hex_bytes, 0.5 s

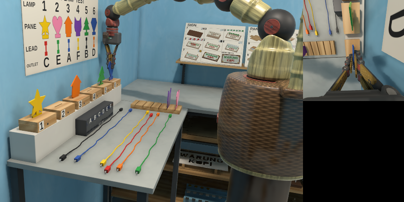R -207 255 1582, -1 100 1, -97 -1 24, 3. Base. Camera 471, 2 27 96, 100 -6 0

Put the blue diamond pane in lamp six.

7FD826844800800800FFF800800800
